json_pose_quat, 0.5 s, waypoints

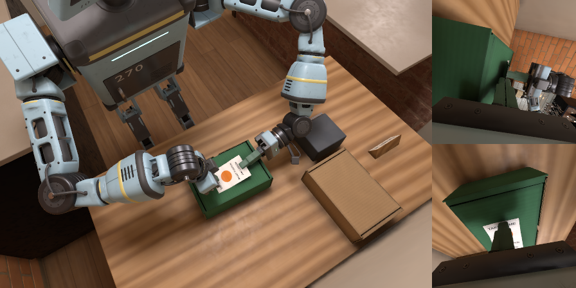R 485 -11 875, 5 34 -94, -99 15 0, 0. L 502 89 878, -3 -97 -25, -1 -25 97, 0. Base. Camera 765 -144 1668, -42 23 -88, 57 82 -6
{"right": {"position": [0.485, -0.011, 0.875], "rotation": [0.131, -0.642, 0.747, 0.115], "gripper": 0.000}, "left": {"position": [0.502, 0.089, 0.878], "rotation": [0.612, 0.791, -0.015, -0.010], "gripper": 0.000}, "base": [0.000, 0.000, 0.000]}

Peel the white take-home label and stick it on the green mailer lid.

{"right": {"position": [0.485, -0.010, 0.869], "rotation": [0.130, -0.642, 0.747, 0.116]}, "left": {"rotation": [0.612, 0.790, -0.013, -0.013], "gripper": 0.017}}
